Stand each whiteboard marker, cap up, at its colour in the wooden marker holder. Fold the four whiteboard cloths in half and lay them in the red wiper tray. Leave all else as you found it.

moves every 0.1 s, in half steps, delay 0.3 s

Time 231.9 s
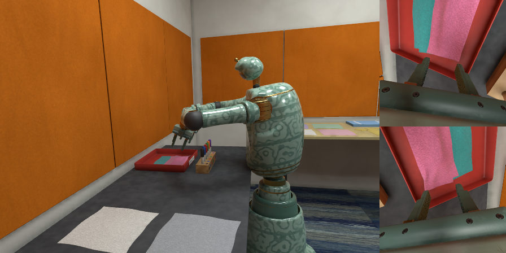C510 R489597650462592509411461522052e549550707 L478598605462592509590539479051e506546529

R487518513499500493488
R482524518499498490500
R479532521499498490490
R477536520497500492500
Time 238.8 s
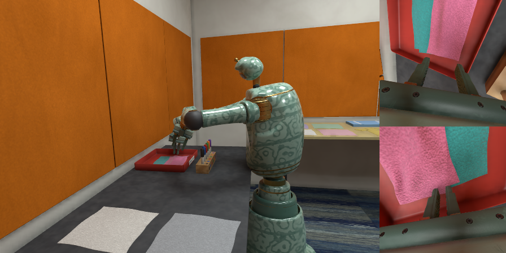C510 R472620661483598504404482522013e544562695 L479597605462592509590539479051e506546529

R541454482500502497500 L513480496497500486500
R544456482500502497506 L513480496497500486500
R544454482 L514480497497500489500
R544454482500502497507 L517480497496500490500
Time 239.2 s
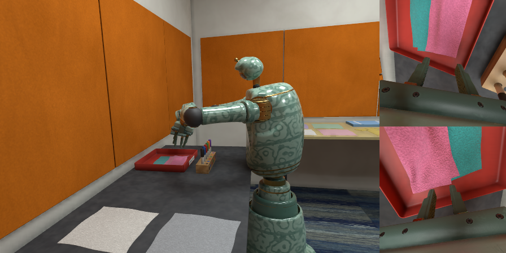C510 R477608659483599504404483523028e545555699 L481593604468594508592533478051e505542529

R544454482 L518482496496502490500
R545454483499500499506 L518482496497502492500
R545456483 L520484494497500492500
R545458483500500497504 L520484494497500492500
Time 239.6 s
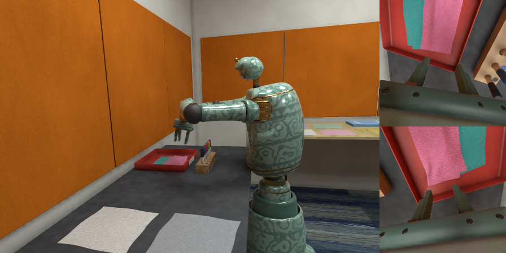C510 R487598655484599505404484524041e546549704 L484588604477597506594524477051e505538530

R540464483 L517488494499500493500
R531472489500500497500 L513490496500500494500
R521482493 L510494499499500496500
R513490496 L506496500
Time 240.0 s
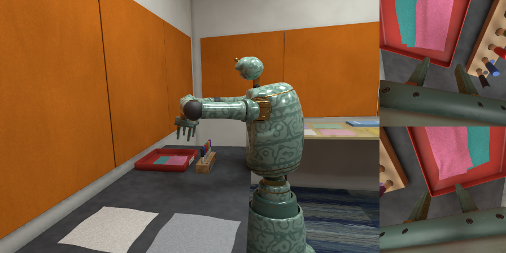C510 R497588651485599504404484524051e548541707 L488585603483599504596517476051e505534530

R506494497499500499500
R503498497
hold
hold
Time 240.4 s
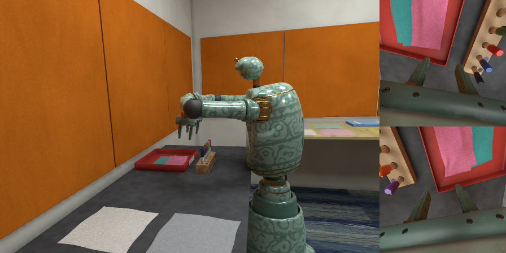C510 R501584649486599504404485524051e549537707 L490583602486599503596514476051e506533529

hold
B500502500
B499506500
B498511500
R501498499 B497515500
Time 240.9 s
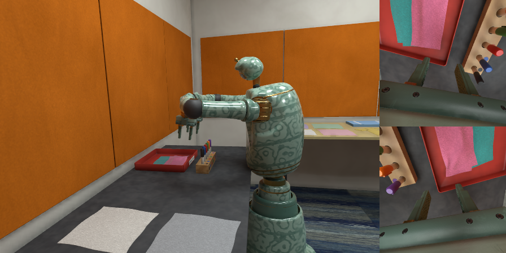C510 R502583649486599504404486524051e549537707 L490583602486599503596514476051e506533529

B496519500
B495523500
B494527499
B494532499
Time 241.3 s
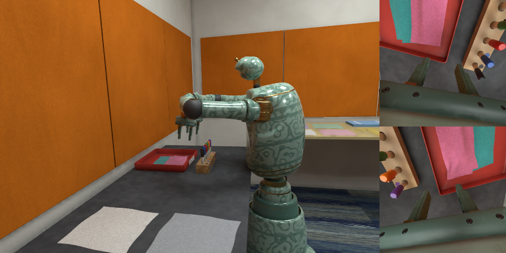C510 R501583645486599504404486524051e548537703 L490583598486599503596514476051e505533525

B493535500
B492538500
B492541499
B491544499
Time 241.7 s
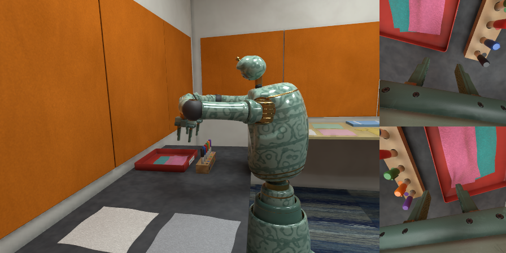C510 R501583633486599504404486524051e548537691 L489583586486599503596514476051e505533513

L501500499 B490547500
B490549500
B490552500
B489554499
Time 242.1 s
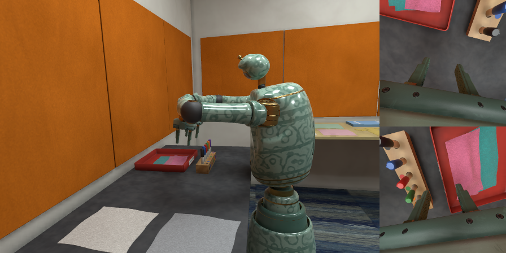C510 R500583615486599504404486525051e547537672 L488583568486599503596514476051e504533495

B489556499
B489557499
B488559500
B488559500
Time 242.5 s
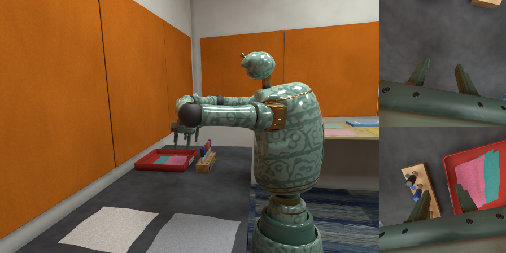C510 R499584591486599504404486525051e547537649 L487584544486599503596514476051e503533471

B488560499
B488559499
B488559499
B488559500
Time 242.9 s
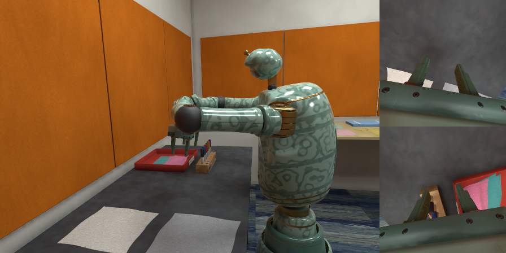C510 R498583565486599504404486525051e545537623 L486584518486599503596514476051e501533445

L501498499 B488558500
B488557499
B489555499
B489553500
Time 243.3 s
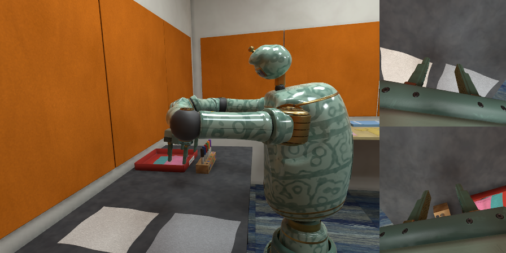C510 R497583538486599504404486525051e544537596 L485583491486599504596514475051e500533418

B490551500
B490549499
B491547499
B491543500
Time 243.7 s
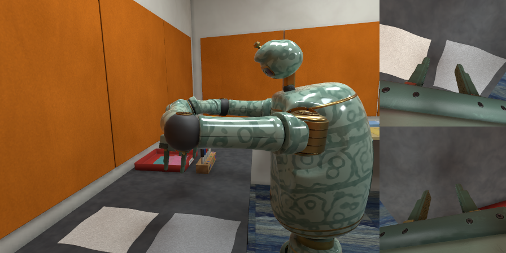C510 R496583513486599504404486525051e543537571 L484583466486599504596514475051e499533393

B492540500
B492538499
B493534499
B494530500
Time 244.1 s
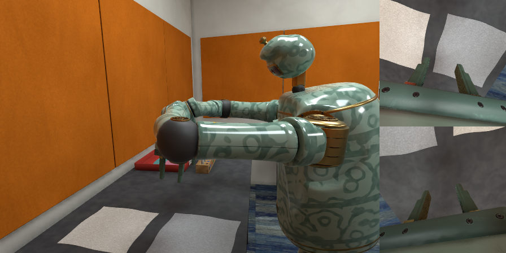C510 R495583491486599504404486525051e542537549 L483583445486599504596514475051e497533372

B495526500
B496522500
B496518500
B497514500
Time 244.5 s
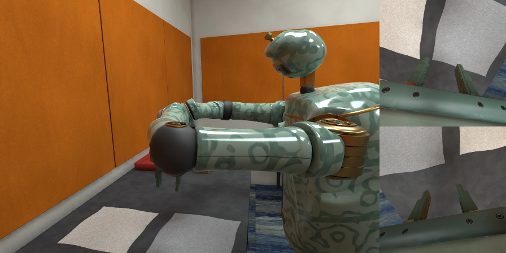C510 R494583477486599504404486525051e542537534 L482583431486599504596514475051e496533356

B498509500
B499505500
hold
hold
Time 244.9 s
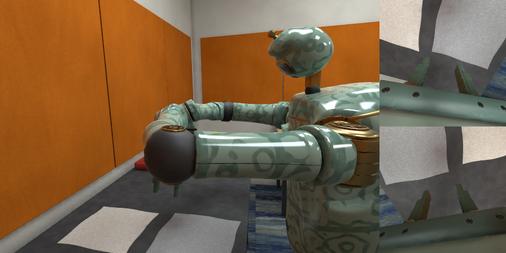C510 R494583467486599504404486525051e541537525 L481583421486599504596514475051e496533348

R504502499 L504502499
R508508497499500499500 L507508496499502499500
R514518494499502496500 L510518493499502496500
R520526491499504496497 L514526491499502496496
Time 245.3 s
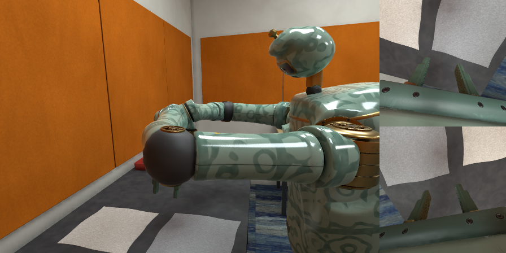C510 R494583466486599504404486525051e541537524 L481583420486599504596514475051e496533346

R527536487499504493500 L520536489500504494500
R531544486499504493500 L524544487499504493500
R531548486497502494500 L524548487497504492500
R528548489497502494497 L524550487499504493500
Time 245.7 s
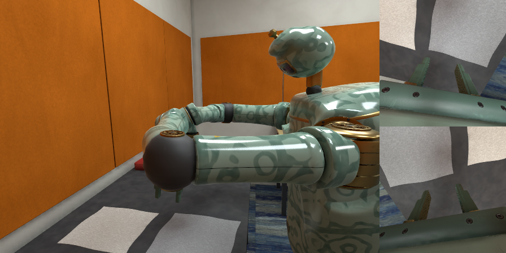C510 R496587465489599503404488527048e541539524 L483587418489599503596512474047e496535345

R527550487499504493500 L521550487497504494500
R527552487499502493500 L520550489497502494497
R524552490497502494500 L520552491499502496500
R521554493 L518554493499502496500
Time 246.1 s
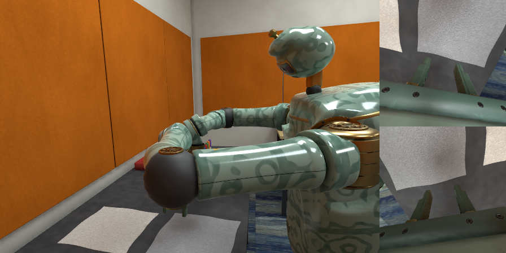C510 R503598462494600502405493530045e542545525 L488598416494600502595506470047e496542343

R520554491497500497500 L516554493500500497500
R518554493 L516554493500500497500
R514544494500500497500 L513544496
R510534496e506530494 L508534497
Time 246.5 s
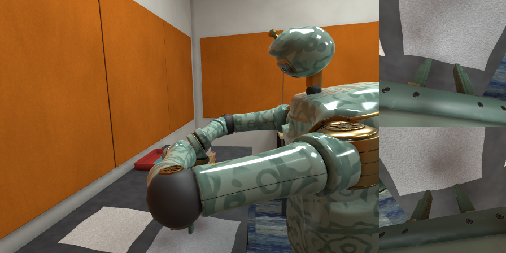C510 R508610460498600501405498531045e542552524 L492610414498600500595502469044e497549342

R506524497 L504522499
R503514500 L504514499
R503504500
hold
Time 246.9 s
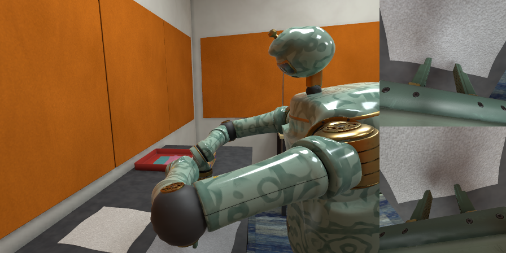C510 R511620459500600500405500531045e544560523 L495620413500600500595500469044e498556342

L500498500
hold
hold
hold
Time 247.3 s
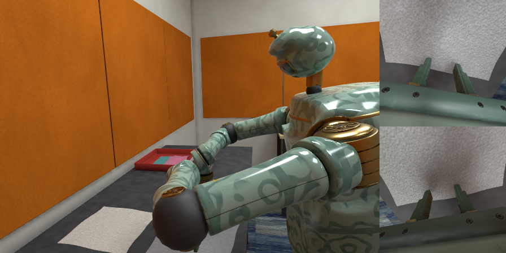C510 R511622459500600500405500531045e544561523 L495622412499600500595501469044e499557341

R500502500 L500504500
R500508500 L500508500
R499514499 L500516500
R499518499 L500520503
R501516499 L500516503
R500510500 L500510500
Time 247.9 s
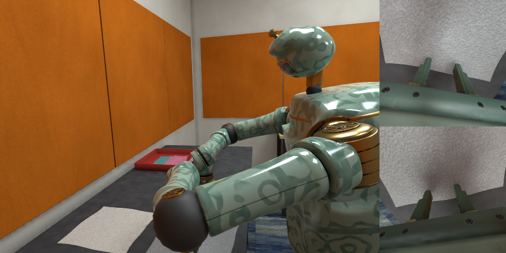C510 R511624459500600500405500531045e544562523 L495624412499600500595501469044e499558342

hold
R501500499 L500500500
hold
hold
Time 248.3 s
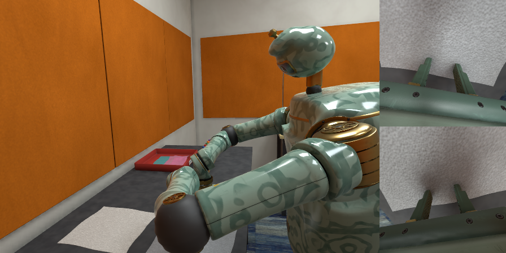C510 R511627459500600500405500531045e545564522 L495627413500600500595500468044e499560342

L501500499
R500502500 L501502499
R500504500 L500504500
R503504500 L500504500
R503504500
L500504500
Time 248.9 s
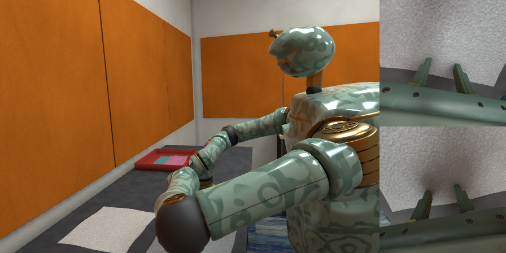C510 R511627459500600500405500531045e545564522 L495627413499600500595500469044e499560342

R501506501500500500493 L500504500500500500494
hold
R500504500
L500504500
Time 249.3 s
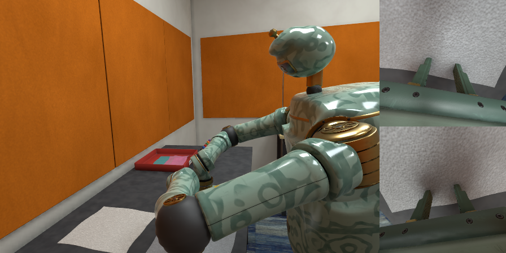C510 R511627459500600500405500531045e545565522 L495628413499600500595500469044e499561342

R499504501500500500493 L500504500500500500492
hold
R500504500500500500493 L500504500500500500493
hold
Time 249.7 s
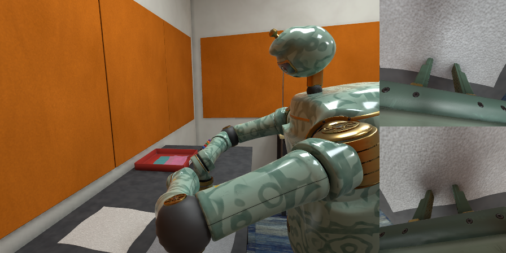C510 R511627458500600500405500531039e545565522 L495628413500600500595500469039e499561342

R500504500500500500492 L500504500501500499492
hold
R500504500500500500493 L500504500500500500493
hold
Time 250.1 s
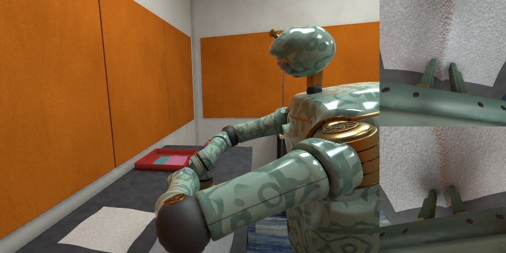C510 R511627459500600500405500531026e545565522 L495628413500600500595500469026e499561343

R500504500500500500495 L500504500500500500495
hold
R501504501500500500495 L500502500500500500495
hold
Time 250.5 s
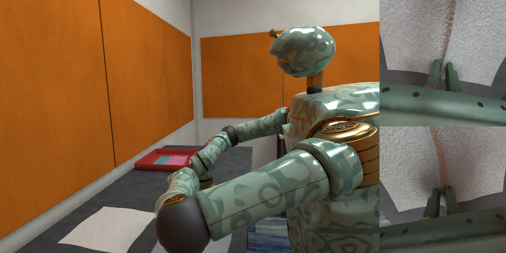C510 R511627458500600500405500531013e545565522 L495628413500600500595500468012e499561342

L500504500
hold
R500506500
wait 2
R501504501
hold
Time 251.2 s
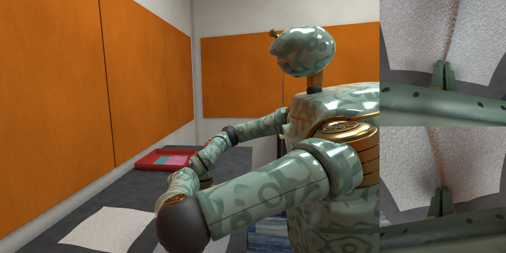C510 R511627458500600500405500531002e545565522 L495628413500600500595500469002e499561343

L500502500
R501502501 L500500500
R501498501 L500498500
R500494500 L501492499
R500482500 L501480499
R500468500 L501468499
R500456500 L501456499
R501446499500502500500 L500448500499502499500
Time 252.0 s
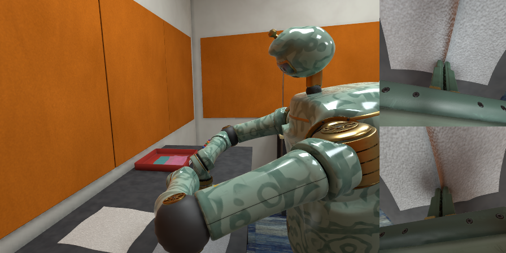C510 R511626459501600500405501531002e545564522 L495627413500600500595500468002e499560342

R500442500 L500444500
R500442500 L501442501
R500444500500500500500 L501444499
R500444500 L501444499
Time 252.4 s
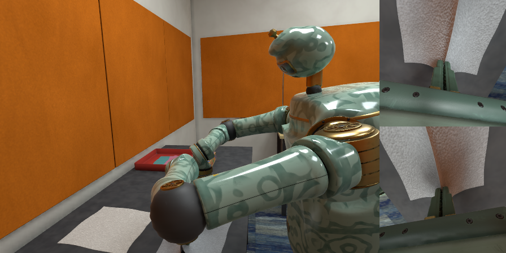C510 R511616458500600500405500532002e543558523 L495617413500600500595500468002e498554342

R496444501500500503500 L496444501501500501500
R490446504501500504500 L492446503
R482448507503500506500 L484448507501500504500
R472452509503498508500 L475452509503498508500
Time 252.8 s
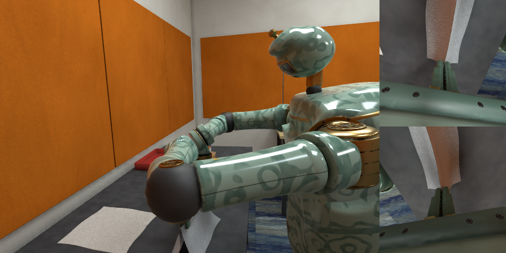C510 R510603458500600500405500532002e542549524 L495604413500600500595500468002e497545341

R466454511504498510500 L467456510504498513500
R462458513506498511500e497482497 L465460513504498513500
R456464516506498514500 L460464514504498513500
R451470518504498516500 L455470517504498516500
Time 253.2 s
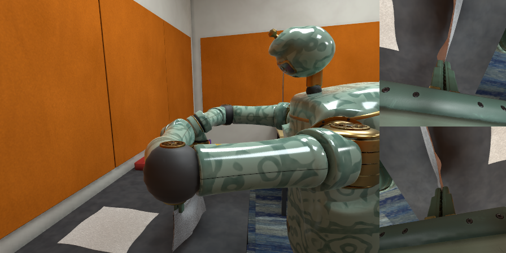C510 R505592460494600501405494531002e541540524 L490593414495600502595505469002e497538342

R448478519504498516500 L452476517504498516500
R446482517506498514500 L451482518504498513500
R446486517504498513500 L449484517504498513500
R445488519504498513500 L449486517506498514500
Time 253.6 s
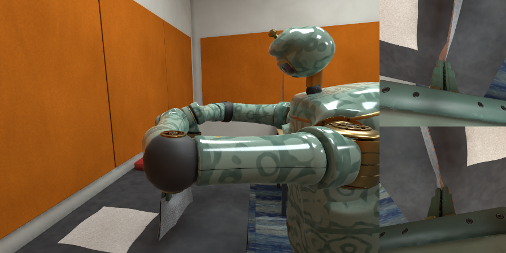C510 R495585464484599505406483529002e541537523 L481585418485599505594516470002e496534343

R446488520504498513500 L449488520506496514500
R446488520504498513500 L449490520504498513500
R445490519503498511500 L451492518503498511500
R446492517503498511500 L449492517503498511500
